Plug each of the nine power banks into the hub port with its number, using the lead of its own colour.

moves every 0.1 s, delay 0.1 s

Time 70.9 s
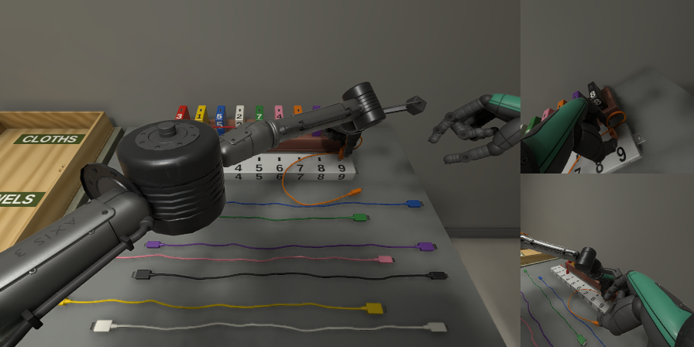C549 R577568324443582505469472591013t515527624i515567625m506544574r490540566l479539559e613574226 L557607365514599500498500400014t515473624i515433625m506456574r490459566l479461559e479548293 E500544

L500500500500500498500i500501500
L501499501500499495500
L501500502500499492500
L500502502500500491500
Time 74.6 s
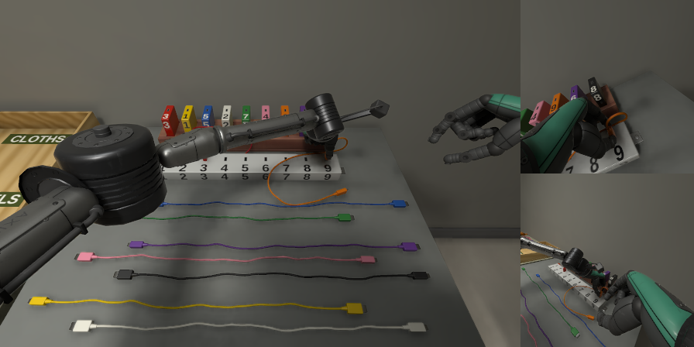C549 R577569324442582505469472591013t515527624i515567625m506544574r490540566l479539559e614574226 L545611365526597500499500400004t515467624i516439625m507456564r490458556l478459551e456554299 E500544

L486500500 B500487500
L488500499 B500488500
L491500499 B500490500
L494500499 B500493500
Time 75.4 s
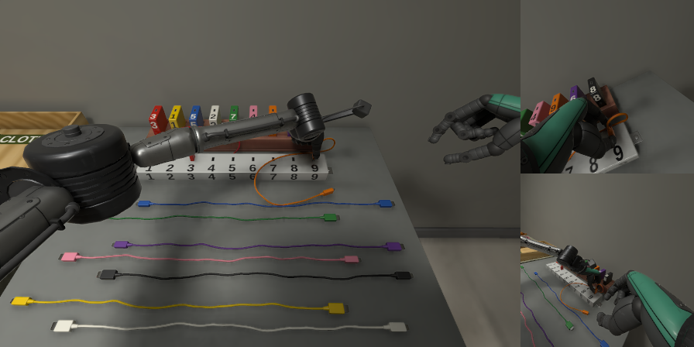C549 R577569324442582505469472591013t515527624i515567625m506544574r490540566l479539559e613574226 L539611365526597500499500400004t515467624i516439625m507456564r490458556l478459551e450554300 E500544

hold
hold
L500500500
hold
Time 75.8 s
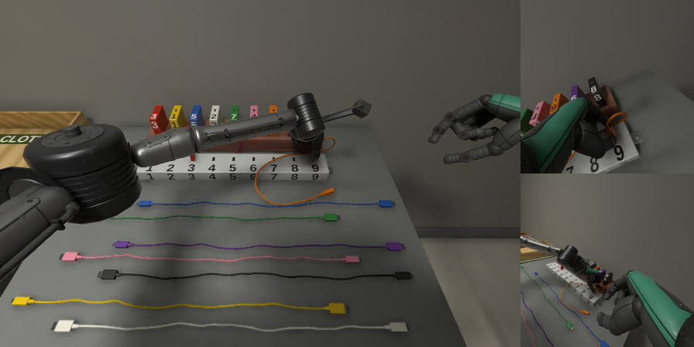C549 R577569324442582505469472591013t515527624i515567625m506544574r490540566l479539559e613574226 L539611365526597499499500400005t516467624i516439625m507455563r490457556l478458551e450554300 E500544

Lt502479492i503520492
L500502500t504469485i506530485m500500501
L500504499t504467484i506532484
L500508499t504467484
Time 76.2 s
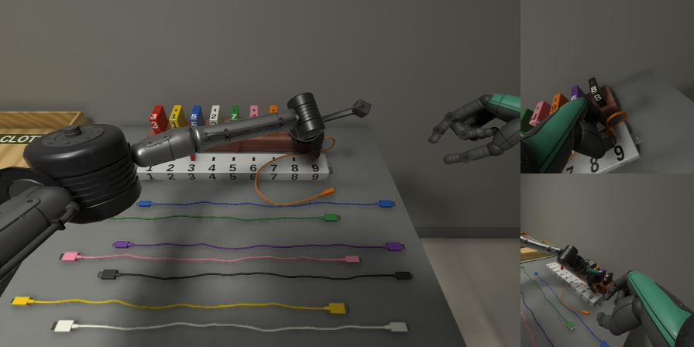C549 R577569324443582505469472591013t515527624i515567625m506544574r490540566l479539559e613574226 L539611365526597500499500400004t516466624i516439625m507455563r490457556l478458551e450554300 E500544

L499512499i507533483m500500499
L499514499
L499516499
hold
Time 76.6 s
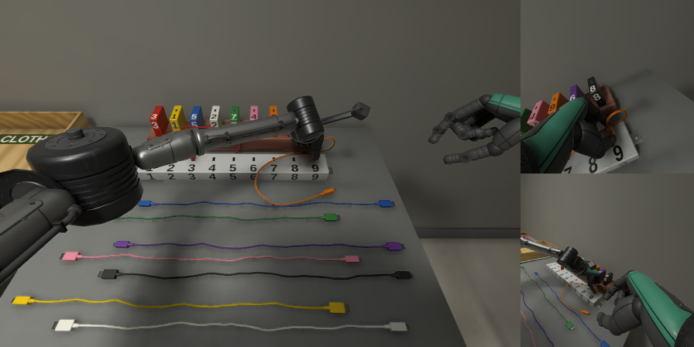C548 R577568325443582505469472591013t515527624i515567625m506544574r490540566l479539559e614574227 L539612366527596500498501400003t516465623i516439625m507455562r490457556l478458551e451555300 E500544

hold
hold
hold
hold
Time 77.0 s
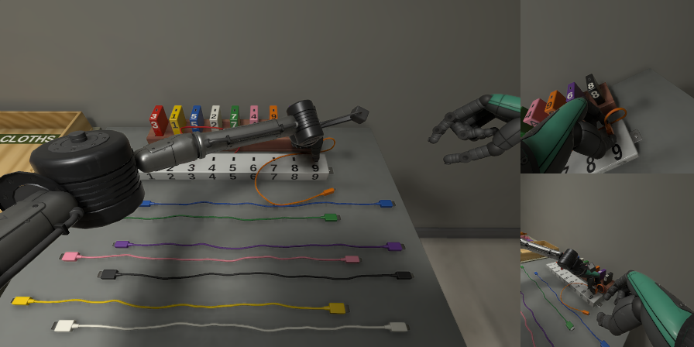C549 R577569324443582505469472591013t515527624i515567625m506544574r490540566l479539559e613574226 L539614365526597500499500400003t516465623i516439625m507455562r490457556l478458551e451556299 E500544

hold
L500502500
L500499500
L500496500
L500494499
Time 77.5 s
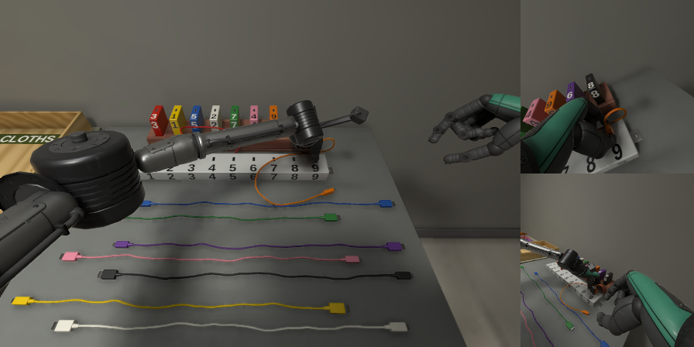C549 R577568324443582505469472591013t515527624i515567625m506544574r490540566l479539559e613574226 L539614365526597499499500400003t516465624i515439625m507455562r490457556l478458551e451556299 E500544

L500494499
hold
hold
L500499499
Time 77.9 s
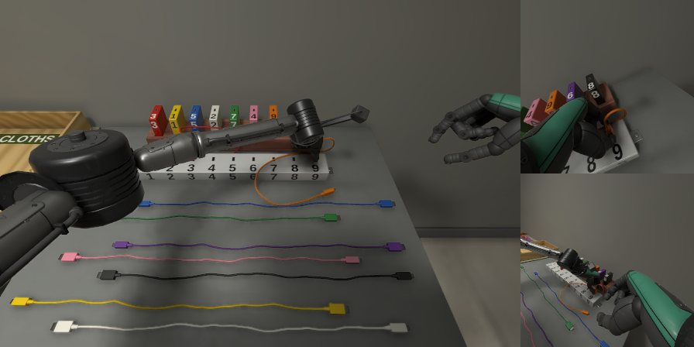C549 R577568324442582505469473591013t515527624i515567625m506544574r490540566l479539559e613574226 L539614365526597499499499400003t516465624i515439625m507455562r490457556l478458551e450556299 E500544

L500502499
L499503499
hold
hold
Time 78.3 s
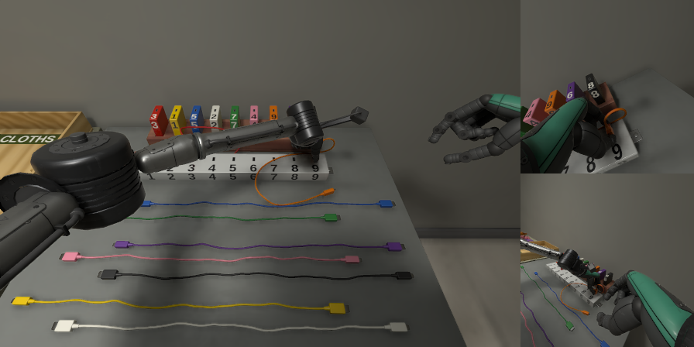C549 R577569325443582505469472591013t515527624i515567625m506544574r490540566l479539559e613574226 L539614365526597500499500400003t516465624i515439625m507455562r490457556l478458551e451556299 E500544

L500501500t503475489i505526488
L500500500t501491497i502509497
L500499500t500501500i500499500
L501498500t500501500i500499500
Lt500502500i499499500
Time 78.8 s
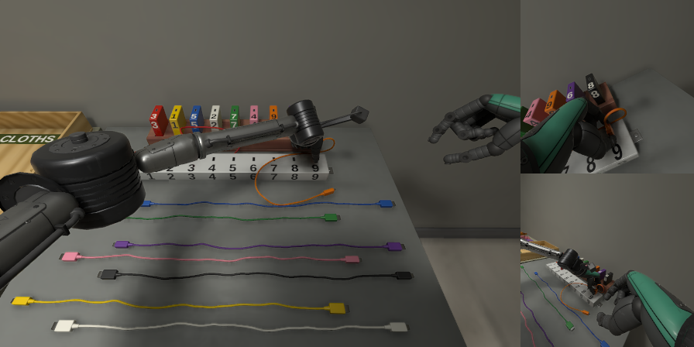C549 R577569324443582505469472591013t515527624i515567625m506544574r490540566l479539559e613574226 L539614365526597499499500400006t516467624i516437625m507455562r490457556l478458551e451556299 E500544

L500498500t500502500i499499500
L500495500500500502500i500498500
L501491500500500504500
L502488500500500506500t500502500m500500502r500501502l500501501
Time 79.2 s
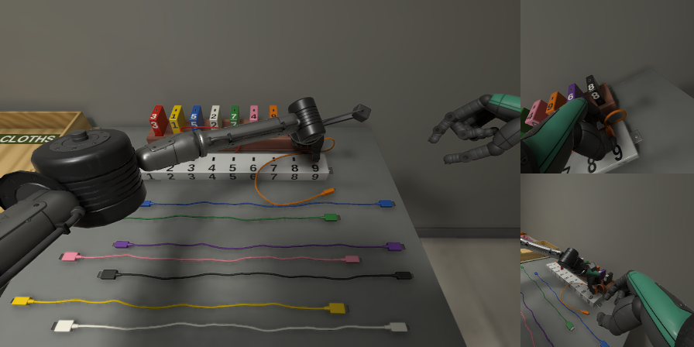C549 R577568324443582505469472591013t515527624i515567625m506544574r490540566l479539559e613574226 L539612365524597499499500400009t515469624i515435625m507455562r490457556l478458551e451555299 E500544

L503487500500500507500i500501500m500501506r500502504l500500503
L503487501500500506500i500501500r500501503l500501503
L502490501500500505500m500503506r500501506l501502506
L501494500m499502504
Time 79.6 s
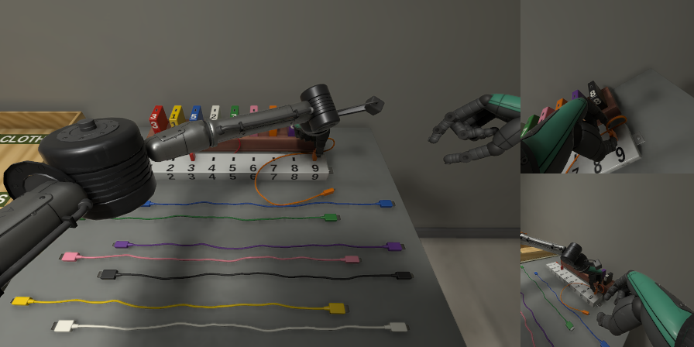C549 R577569324443582505469472591013t515527624i515567625m506544574r490540566l479539559e613574226 L540607365515599500499500400010t515471624i515435626m507457569r490459561l478460555e456551300 E500544

L500497500m499501504r500501505l500500503
Lt500501501r500500502l500500502
Lr500500502
Lm500499502
hold
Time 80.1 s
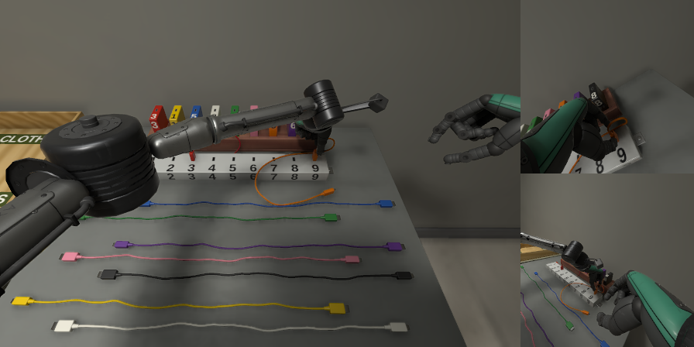C549 R577569324443582505469472591013t515527624i515567625m506544574r490540566l479539559e613574226 L540606366514599500499500400011t515472625i515435626m506457573r490460566l478461559e456551300 E500544

Lt500496500i500503500m500499502
Lt500494500i500505500
Lt500494500i500506500
Lt500495499i500505499l501500500
Lt501484494i502516494m500500498r500500498l501500499
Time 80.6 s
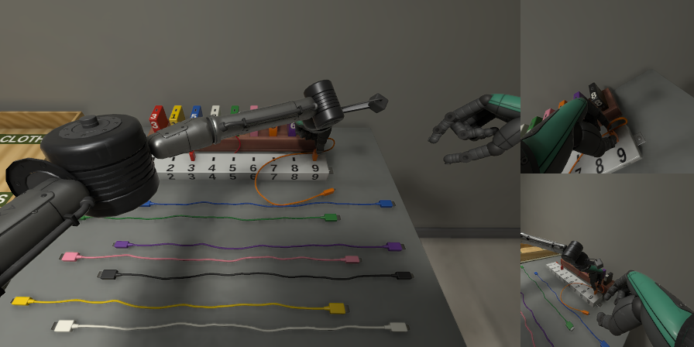C549 R577569324443582505469472591013t515527624i515567625m506544574r490540566l479539559e613574226 L540606366514599500499500400002t515465625i516441625m506457574r490460566l478461559e456551300 E500544

Lt500495498i501505498m500500499r500501500l501500500
Lt501489496i502510496m500500498r500500498l500500498
Lt500495499i501506499m500500497r500500497l500500497
Lt500497500i500503500
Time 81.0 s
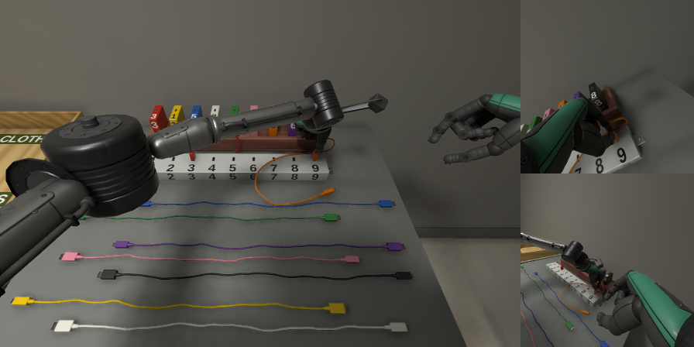C549 R577569324443582505469472591013t515527624i515567625m506544574r490540566l479539559e613574226 L540607366514599500499500400000t516461623i517446624m506456572r490460564l479460557e456551300 E500544

Lm500500497r500500497l500499498
Lt500496499i500504499m500500497r500499498l500499498
L500503500m500500497r500499498
L499506500t500497499i500502499r500499498
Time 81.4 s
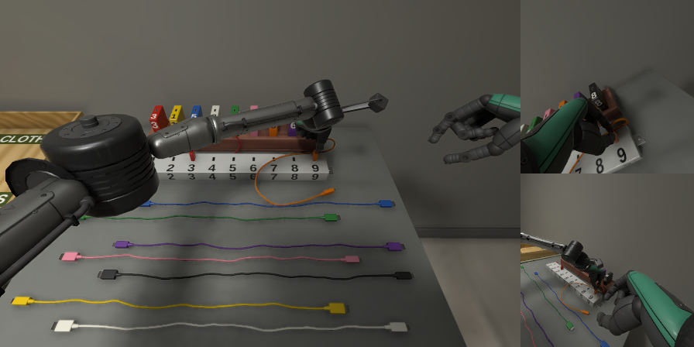C549 R577569324443582505469472591013t515527624i515567625m506544574r490540566l479539559e613574226 L540606366514599500499500400000t515461624i516446625m506456569r490459561l478460555e456551300 E500544

L499509499t500498499e502500501
L499512499
L499515500i500502500r500500501
L500514500499500501500t500498500i500501500m500500501l501500501
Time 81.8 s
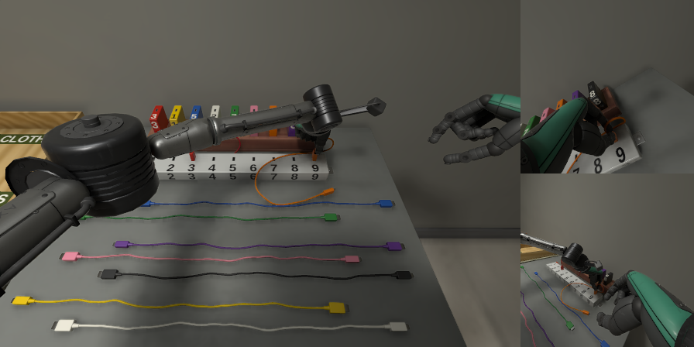C549 R577568325443582505469472591013t515527624i515567625m506544574r490540566l479539559e613574226 L540608366515599501499501400000t516461623i517447624m506456567r490459560l478459554e457551300 E500544

L499516499
L499519498i500499501
Lt499498500i499498501m500500501r500500501l500501501
L499518499i499497501m500500502
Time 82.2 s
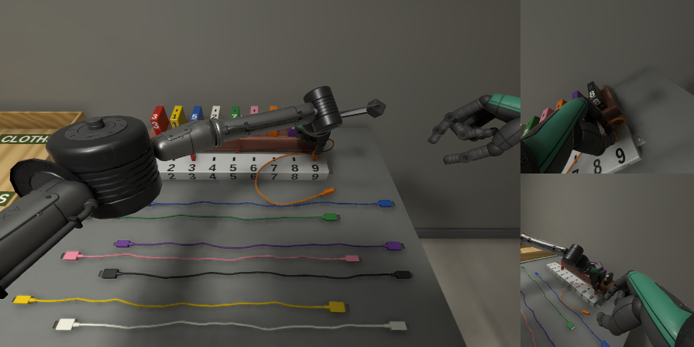C548 R577568325443582505469472591013t515527624i515567625m506544574r490540566l479539559e614574227 L540609367514599501499502400000t516463624i517448624m506456568r490459561l479459555e458551301 E500544

L499512499t499499500r500500502l500501501
L499506499m500500502l500500501
L499501500l500500501
L499497500m500500501r500500501l500500501
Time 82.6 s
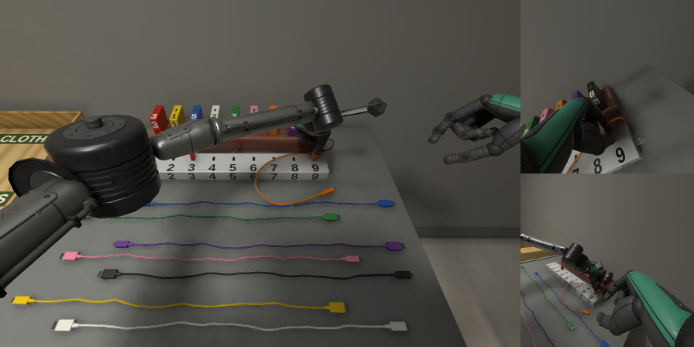C549 R577568324442582505469472591013t515527624i515567625m506544574r490540566l479539559e613574226 L540608366514599500499500400000t516462624i517447624m506456571r490459563l478460557e457551300 E500544

L499496499m500500501
Li500499501m500500501l501500501
Lr500501501
Lm500500501
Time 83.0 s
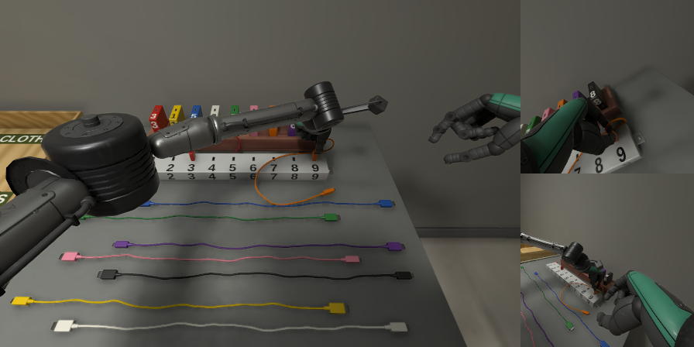C549 R577568324443582505469472591013t515527624i515567625m506544574r490540566l479539559e613574226 L540607365514599500499500400000t515462624i516445625m506457572r490459563l479461557e457551300 E500544

R500501500500500499500t500501500i500499500
R499505501500501495500t500505499i500496499 L500499500t500502500i500498500m500500501r500500501l500500501
R498510502500503491500t500501500i500499500 Lt500507500i499493500m500500501
R497516503500505486500t501505499i501495499r500500499 L501498500t500509500i499490500m500500502r500500502l500500502
R496520503500506483500t500498501i500501501r501500500 L501497500t500508500i499491500
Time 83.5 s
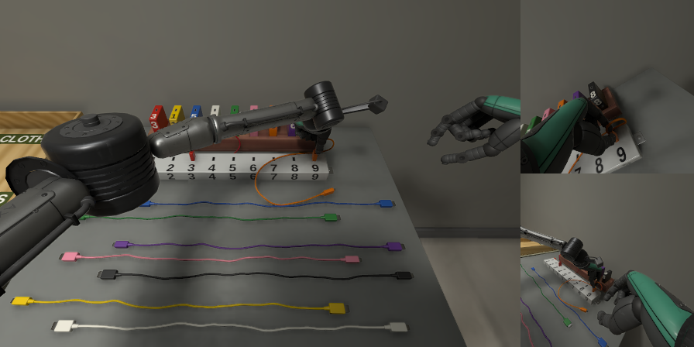C549 R577571325450586506469475592010t515529624i515565625m506544574r490540566l479539559e615572225 L540607365514599500499500400003t515466624i516441625m506457573r490460565l479461559e457550300 E500544

R496520503501506482500 L500491500
R496521503501506482500 L498482499
R496520504501505482500t500499500 L495468498501501499500
R496521504500505482500r499500500 L492456495e480481506
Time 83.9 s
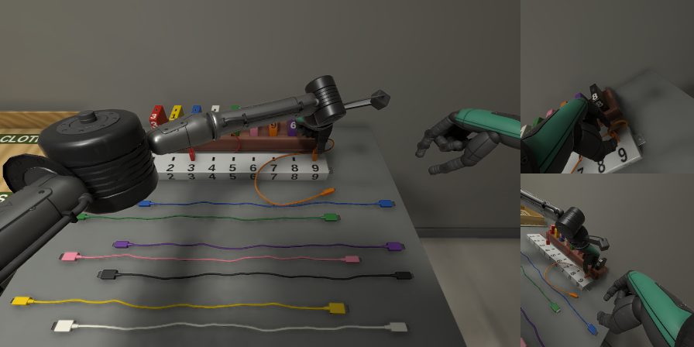C549 R577581327474596510472483594012t515528625i515566626m506544574r491540566l479539559e617568224 L540602365514599500499500400012t515472624i515434625m506456574r490460566l479461560e454548301 E500544

R496521503500506482500 L485455484501502497500e468482506
R496521503501506482500 L480461472502504496500e456488503
R496521504501506482500 L474471463502505494500e445496498
R496521504501506481500 L469479460502506493500
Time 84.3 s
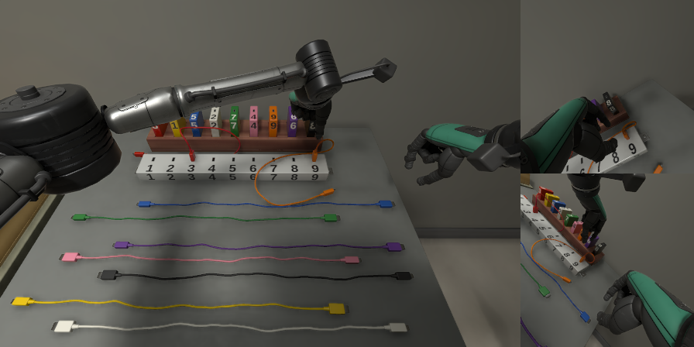C549 R576589329497599510475489596012t515528625i515566626m506544574r490540566l479539559e620564226 L534587359517598502495503400012t515472624i515434625m506456575r490460566l479461560e443543303 E500544

R497521504501506481500 L462485465502506493500
R497522504501506482500 L455489471502506494500
R497522505501506482500 L449491478502506494500e437501474
R497522505500505481500 L446493484502506494500e439498468
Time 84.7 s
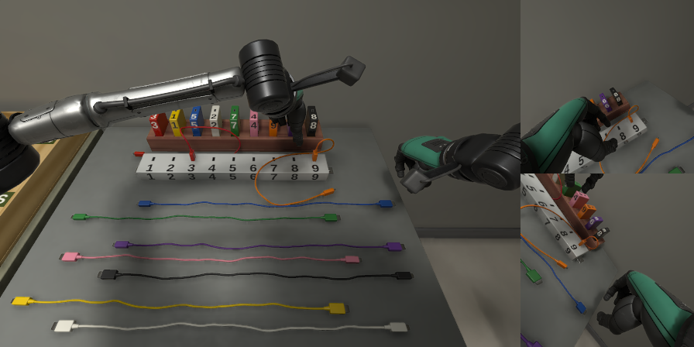C549 R576598330524597510482494598012t515528625i515566626m506544574r490540566l479539559e620563234 L520579345527596504488507401012t515472624i515434625m506456575r490460566l479461560e419544298 E500544

R496522505500505481500 L445494488502505495500e441497462
R496523504501506482500 L445495488501505495500e446496457
R496523504501506482500 L445495488501505495500e450493452
R497523504500505482500 L446495488502505495500e456492448
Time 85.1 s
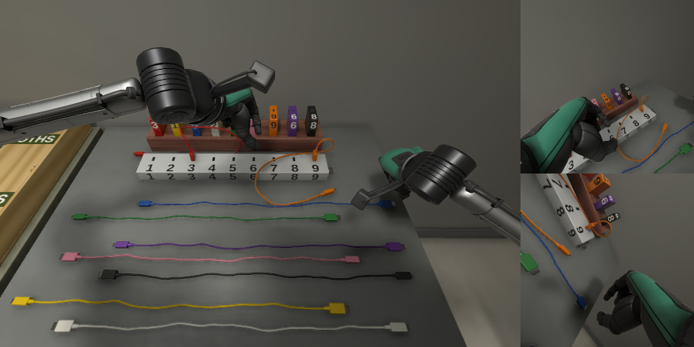C549 R575608332551586506491498600012t515528625i515566626m506544574r490540566l479539559e610576244 L495576339536593504481512403012t515472624i515434625m506456575r490460566l479461560e389542278 E500544

R497523505500505481500 L446494488502505495500e462488445
R497522505501505482500 L446494488502505495500
R497519503501505485500 L446494489502505495500
R498515502501504488500 L446495489501505495500
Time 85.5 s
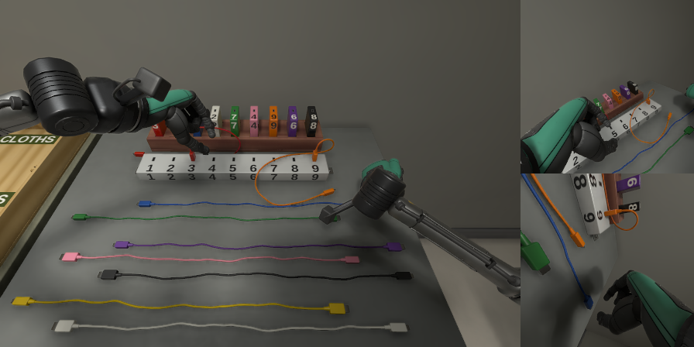C549 R575616334570572502497500600012t515528625i515566626m506544574r490540566l479539559e603582249 L475574336542590505476516404012t515472624i515434625m506456575r490460566l479461560e378538261 E500544

R499510501500502493500 L446494488501505495500
R500504501500501497500 L446494488502505495500
L446494488502505495500
R501500500 L446494489502505495500
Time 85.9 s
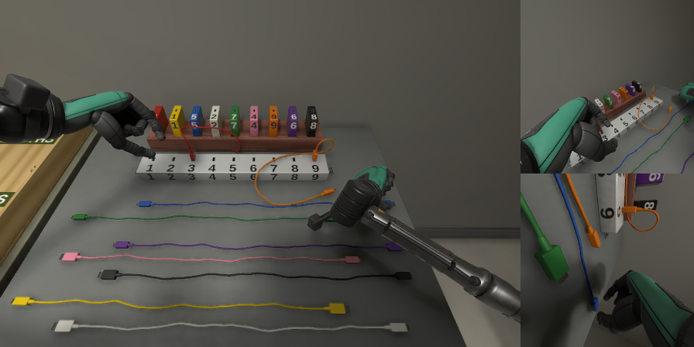C549 R575620335578563499501500600012t515528625i515566626m506544574r490540566l479539559e598585251 L453572332549587504471521407012t515472624i515434625m506456575r490460566l479461560e371531238 E500544

L448493489502506494500
L452493489502505494500e502498476
L463494492502504496500
L476497494501503497500
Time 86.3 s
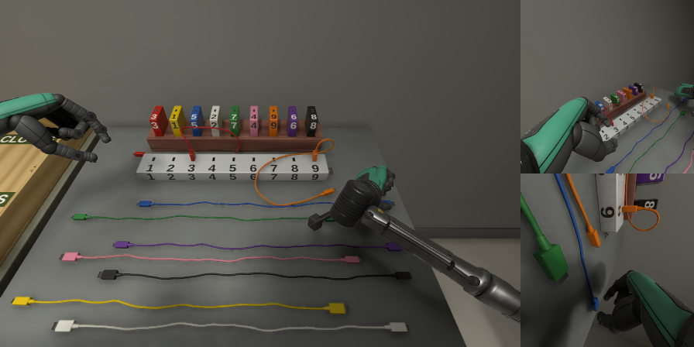C549 R575620335578563499501500600012t515528625i515566626m506544574r490540566l479539559e598585251 L431569328556583504468526409012t515472624i515434625m506456575r490460566l479461560e371527224 E500544

L489499497
hold
hold
hold
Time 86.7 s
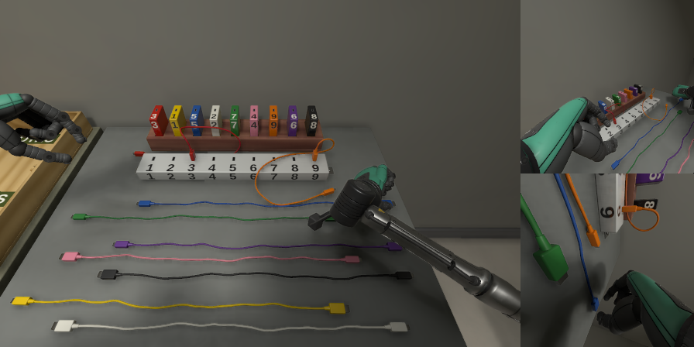C549 R575620335577563499501500600012t515528625i515566626m506544574r490540566l479539559e598585251 L424568327558581503466528410012t515472624i515434625m506456575r490460566l479461560e371527222 E500544

R500505500
R499510500
R499513500
R500512500
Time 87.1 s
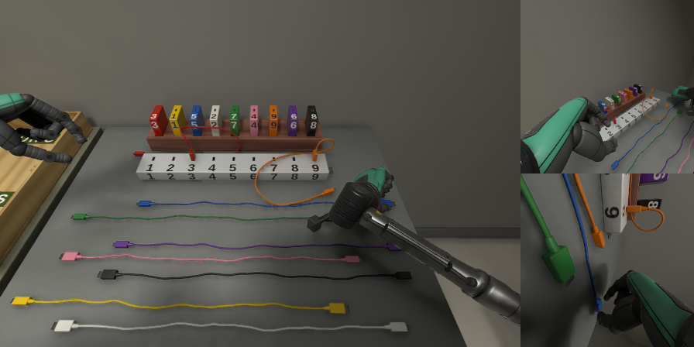C549 R575623335578563499502500600012t515528625i515566626m506544574r490540566l479539559e597586251 L424568327558581503466528410012t515472624i515434625m506456575r490460566l479461560e371527222 E500544

hold
R500503499
hold
hold
Rt501505500i501494500
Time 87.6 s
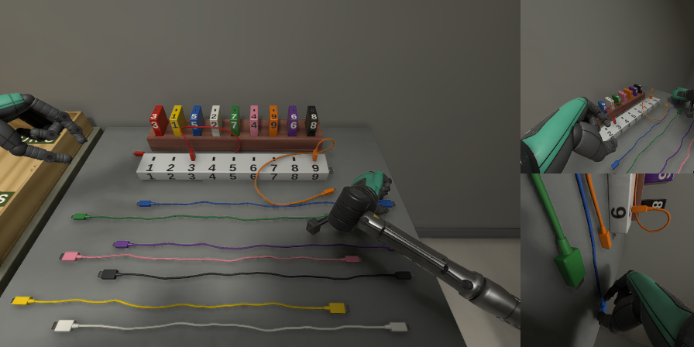C549 R575624335578563499502500600012t515528624i515566626m506544574r490540566l479539559e597586251 L424568327558581503466528410012t515472624i515434625m506456575r490460566l479461560e371527222 E500544

hold
Rt500506500i501493500
Rt500505500i501491499
Rt500503500i501490499
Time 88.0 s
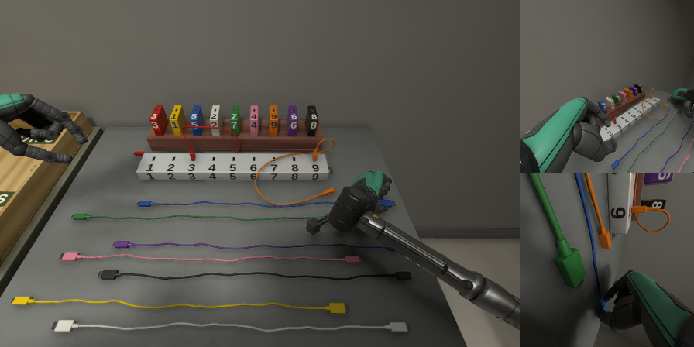C549 R575624335578563499501499600006t515533625i515563627m506544574r490540566l479539559e597586251 L424568327558581503466528410012t515472624i515434625m506456575r490460566l479461560e371527222 E500544

Rt501504498i502491497
Rt501509497i502488496m500500498r500501498l500500498
R501503499499500500500t501512496i502486495m500500497r500500497
Rm500500497l501500497
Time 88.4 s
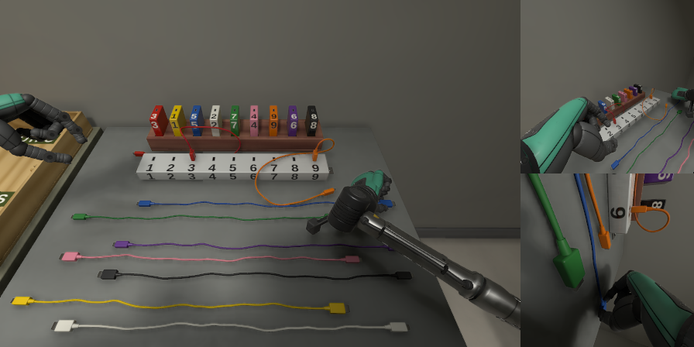C549 R575624335578563499501499600005t515533624i515562626m506544573r490540565l479540558e597586251 L424568327558581503466528410012t515472624i515434625m506456575r490460566l479461560e371527222 E500544

Rm500500497r500500497
R500499499i502486496m500500497r500500497l501501498
R500493499m500500497r500500497l500500498
R501486499e505494503
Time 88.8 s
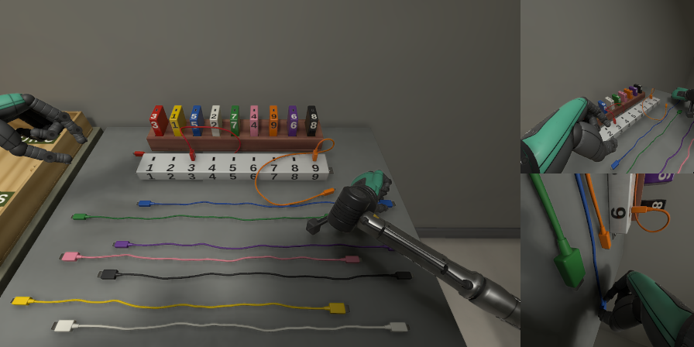C549 R575624335578563499501500600004t515533624i515561626m507544569r490540561l479540555e597586251 L424568327558581503466528410012t515472624i515434625m506456575r490460566l479461560e371527222 E500544

R500483500t501508498i502490497m500500497r500501497l500500498
R500486500t501505499i501493498m500500497
R500493500l500501499
Rt501507498m500499500r500501500
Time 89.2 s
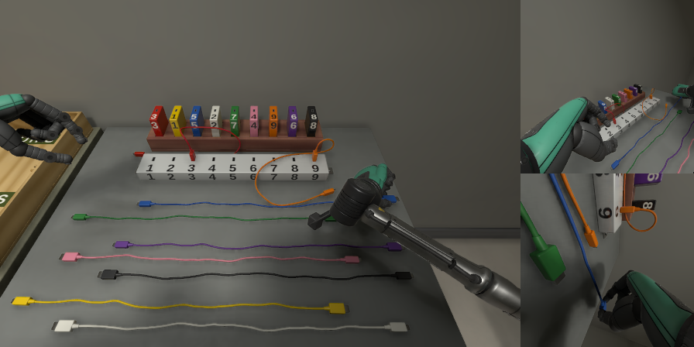C549 R575618335578563499501500600005t515532625i515561626m507544566r490541558l479540553e599584252 L424568327558581503466528410012t515472624i515434625m506456575r490460566l479461560e371527222 E500544

Rm500500501l500500501
hold
R500496500t501510497i502490497
R500488500t501511497i502489497m500500498r500501499l500501499
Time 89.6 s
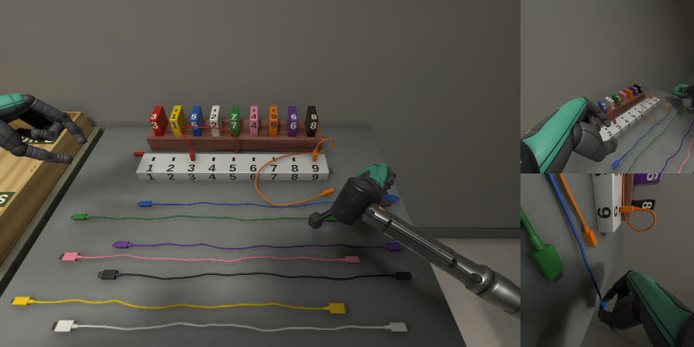C549 R575618335578563499501500600005t515533624i515561626m507544567r490541559l478540554e599584252 L424568327558581503466527410012t515472624i515434625m506456575r490460566l479461560e371527222 E500544

R499475500r500501498l500501498
R498461500m500500497
R489456501500500504500m500501498r499501498
R475461502500500509500i501489496l500500499
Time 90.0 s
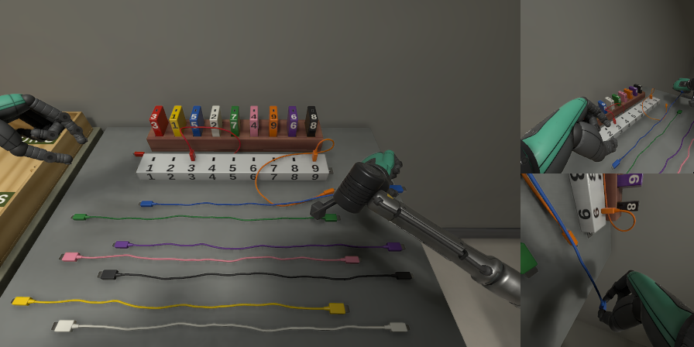C549 R574606335577563499501500600005t515533624i516561626m507544564r490542557l478541552e599583254 L424568327558581503466528410012t515472624i515434625m506456575r490460566l479461560e371527222 E500544

R461473504500500513500
R453485505500500515500e471509522
R450492505500501516500
R450495504500501517500
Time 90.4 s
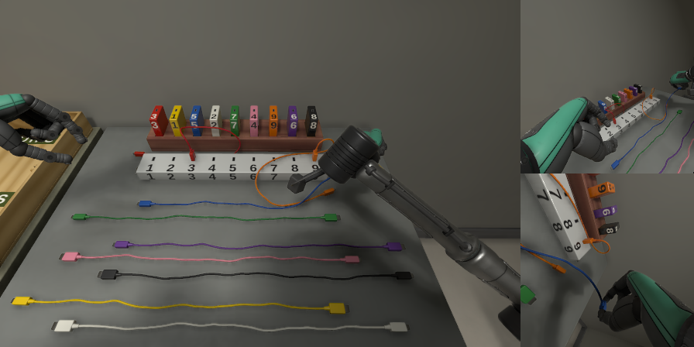C549 R557597337564577500501500600005t515533624i515561626m507545563r489543556l478541551e591585261 L424568327558581503466527410012t515472624i515434625m506456575r490460566l479461560e371527222 E500544

R450495504500500517500
R449496504500500517500
R449495505500500517500
R450496505500500517500
